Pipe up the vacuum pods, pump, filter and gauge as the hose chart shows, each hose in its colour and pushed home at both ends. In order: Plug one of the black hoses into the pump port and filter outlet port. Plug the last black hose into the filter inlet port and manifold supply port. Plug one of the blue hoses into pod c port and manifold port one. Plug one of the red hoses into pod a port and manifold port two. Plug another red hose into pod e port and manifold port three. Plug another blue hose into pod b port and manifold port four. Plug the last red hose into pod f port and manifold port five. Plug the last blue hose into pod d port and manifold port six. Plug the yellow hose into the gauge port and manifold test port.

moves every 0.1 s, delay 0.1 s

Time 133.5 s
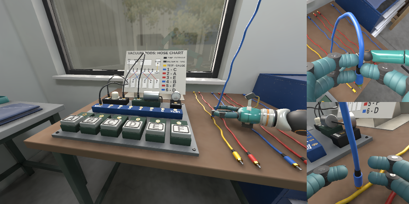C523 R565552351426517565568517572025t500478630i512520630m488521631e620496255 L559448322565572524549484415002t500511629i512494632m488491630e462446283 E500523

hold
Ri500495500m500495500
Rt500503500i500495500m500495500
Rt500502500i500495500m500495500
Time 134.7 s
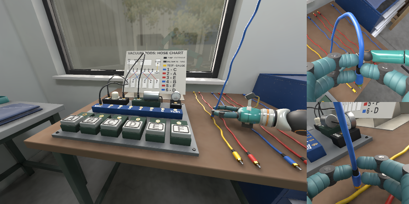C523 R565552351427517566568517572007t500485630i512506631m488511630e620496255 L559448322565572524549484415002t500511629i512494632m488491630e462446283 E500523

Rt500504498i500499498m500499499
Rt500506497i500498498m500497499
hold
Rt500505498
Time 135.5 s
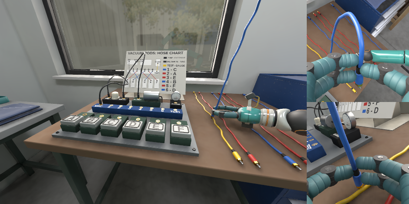C523 R565551351427518565568517571004t500486630i512505631m488510630e620496255 L559449322565572525550484415002t500511629i512494632m488491630e462446283 E500523

R491451491499499499500t500512493i500491495m500491496 L451522503505497499500e448532514
R483458492499498498500 L452522503505497499500
R475463495498498497500 L454522503504497499500
R468471497496497496500t500511493 L455524503504497499500
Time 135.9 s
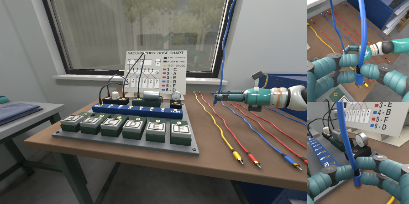C523 R561532347426520564568517572002t500488630i512504630m488509630e627482251 L538458324565568534554490416002t500511629i512494632m488491630e442458288 E500523

R459476499495496495500 L454523502504496499500
R453480501495496494500 L453522503504496500500
R450483502495496494500 L454522503504497500500
R450484501495496494500 L455523503504497499500
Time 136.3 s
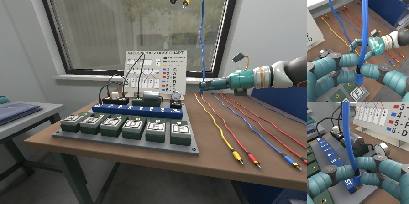C523 R542522347425531559565517574002t500488629i512505630m488509630e624472256 L518468325564565541558494419002t500511629i512494632m488491631e421468287 E500523

R449486500496496495500 L455524502504497499500e458527482
R449488498498496496500 L455524502504497499500
R448492496499497498500 L455525503504497499500
R448495495501498500500 L455525503505497499500
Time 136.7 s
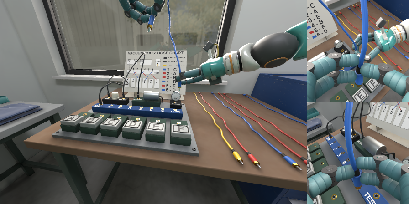C523 R520517347424538553562516577002t500488629i512505630m488509630e614464267 L499478326563560548562498421002t500511629i512494632m488491631e402479279 E500523

R448499493503498501500 L456525502505497499500
R448500491504498502500e481544512 L456525502504496499500
R449501492505498503500e478551510 L456525503504496499500
R450502494505498503500e473551509 L456525503504497500500
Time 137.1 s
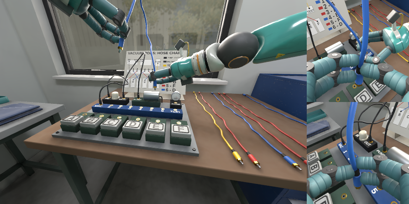C523 R497516344422535552559514579002t500488629i512505631m488509630e605476274 L479488328562556556566502425002t500511629i512494632m488491631e385488265 E500523

R451504499504498503500e466545509 L455526503504497500500
R452504506504499503500e461534510 L458523502504497499500
R455506514 L474514501503498499500
R457509520502500501500 L491506501
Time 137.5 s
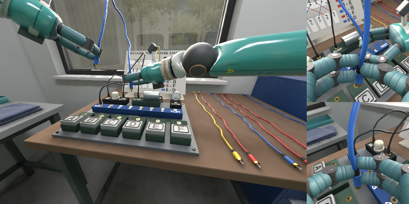C523 R476518345420528552557512581002t500488629i512505631m488509630e591493279 L461498329560551561569506428002t500511629i512494632m488491631e373492249 E500523

R460510527i500490494
R462513530
R465514529500500500500
R470516525
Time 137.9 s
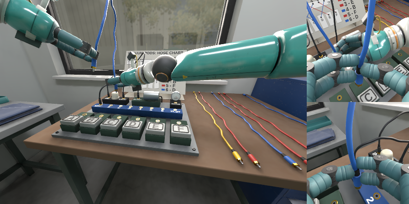C523 R459522356419527552557511582002t500488629i512505631m488509630e570494285 L461499329560551562569506428002t500511629i512494632m488491631e372492246 E500523

R477519521
R483522517
R488525512
R491525508
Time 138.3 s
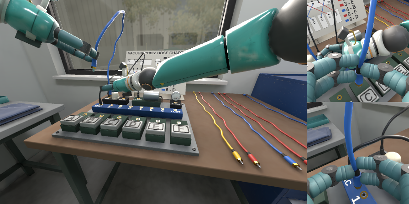C523 R449531364419527552556512582002t500488629i512505631m488509630e549489286 L461499329560551562569506428002t500511629i512494632m488491631e372492246 E500523

R496515504
hold
R501500501
hold
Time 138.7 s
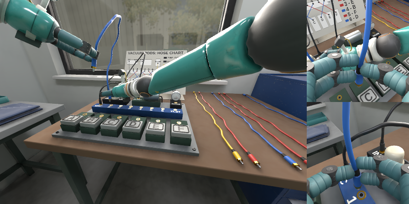C523 R448537366419527552556511582002t500488629i512505631m488509630e540492284 L461499329560551562569506428002t500511629i512494632m488491631e372492246 E500523

hold
hold
hold
R500500499501500500500
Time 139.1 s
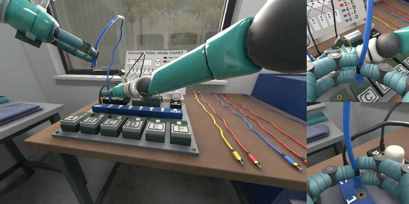C523 R447537366419528552557511582002t500488629i512505631m488509630e540492284 L461499329560551562569506428002t500511629i512494632m488491631e372492246 E500523

R500502499504499499500
R501504499506499498500
R501504498507499498500
R501505498506498498500
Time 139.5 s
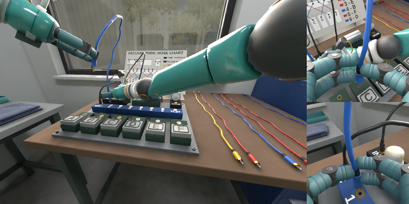C523 R448538365419526553556505583002t500488629i512505631m488509630e541494283 L461499329560551562569506428002t500511629i512494632m488491631e372492246 E500523

R501505499504499499500
R500504500
R499506500
R500507500
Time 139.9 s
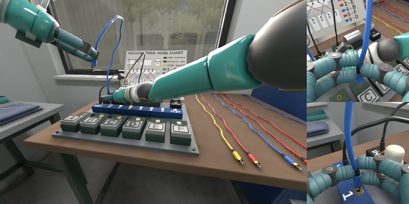C523 R448540365419524553555501584002t500488629i512505631m488509630e541497282 L461499329560551562569506428002t500511629i512494632m488491631e372492246 E500523

R500505500
hold
hold
hold
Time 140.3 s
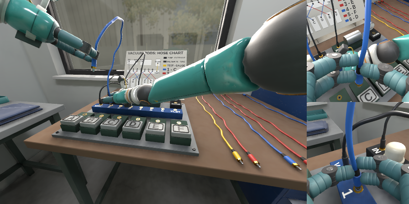C523 R448541365419524553555501584002t500488629i512505631m488509630e539498282 L461499329560551562569506428002t500511629i512494633m488491631e372492246 E500523

hold
hold
R500501500
R500504500499500499500t500513492i500488493m500490494
R500508500499500498500t500514492m500489494
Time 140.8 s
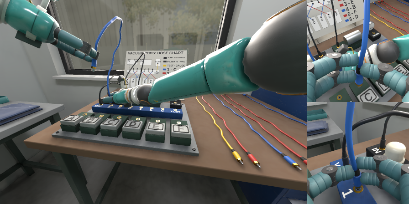C523 R448541365419524553555501584002t500488629i512505631m488509630e539498282 L461499329560551562569506428002t500511629i512494633m488491631e372492246 E500523

R500511500
R500514499
R500516499499501499500
R500517499
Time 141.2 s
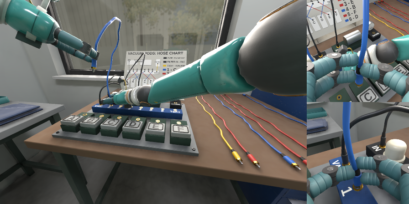C523 R448543365419525553555500584001t500489629i512505631m488510630e536498281 L461499329560551562569506428002t500511629i512494633m488491631e372492247 E500523

R501514500
R501513500
R501510500
R501506500 Lt500491495i500511493m500508496
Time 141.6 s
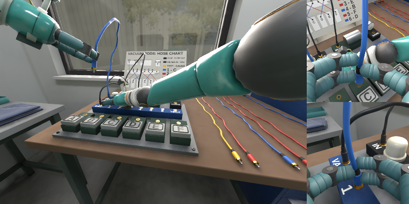C523 R447544366419526553555501583002t500489629i512505631m488510630e535499280 L461499329560551562569506428002t500511629i512494633m488491631e372493247 E500523

Lt500494497i500508494m500506497
R501506500 Lt500495498i500507495m500505498
hold
R501506500
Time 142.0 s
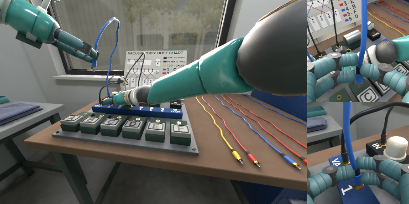C523 R447544365420527553555501583002t500489629i512505631m488510631e536498281 L461499329560551562569506428002t500511629i512493633m488491631e372492247 E500523

hold
hold
hold
R501503500
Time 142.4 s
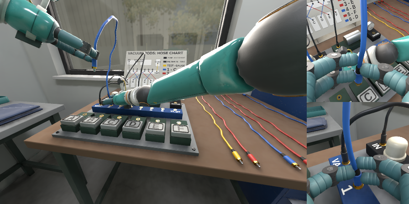C523 R447544365420526553555501583002t500489629i512505631m488510631e536498281 L461499329560551562569506428002t500511629i512493634m488491631e372492247 E500523

R500500499
R500499500
hold
Rt500508494i500494495m500493495
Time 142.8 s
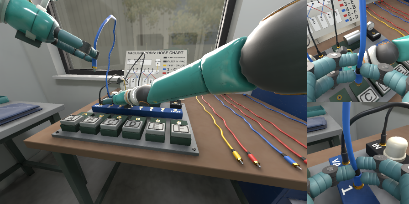C523 R447544365420527553556501583002t500489629i512505631m488510631e538498281 L461499329560551562569506428002t500511629i512493634m488491631e372492246 E500523

Rt500499498i500505498m500502498
Rt500492500i500513500m500508500
Rt500492501i500514500m500509501
Rt500492501m500508501
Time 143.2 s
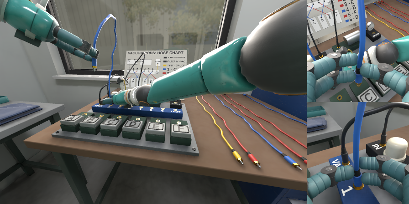C523 R447543365420526553556501583008t500486628i512510630m488512630e538498281 L461498329560551562569506428002t500511629i512493634m488491631e372492246 E500523

Rt500497500i500505500m500504500
Rt500499500i500501500m500501500
hold
hold
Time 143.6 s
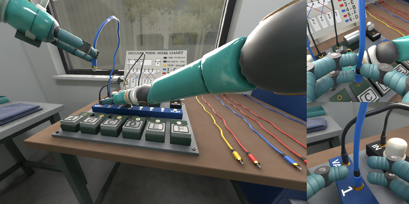C523 R447543365420526553556501583023t500479629i512519630m488519630e538498281 L461499329560551562569506428002t500511629i512493634m488490631e372492246 E500523

hold
hold
hold
R500502499
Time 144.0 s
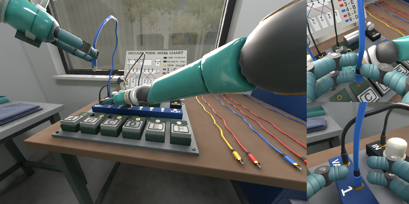C523 R447543365420526553556501583022t500480629i512519630m488519631e538498281 L461499329560551562569506428002t500511629i512493634m488490631e372492246 E500523

hold
hold
hold
hold
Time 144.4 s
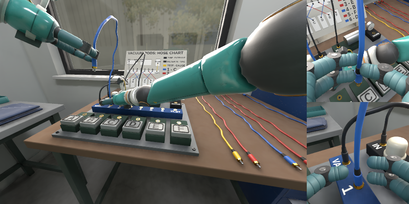C523 R447544365420526553556501583022t500480629i512519630m488519631e538498281 L461499329560551562569506428002t500511629i512493634m488490631e372492246 E500523

hold
R510498493
R520494486
R527486483
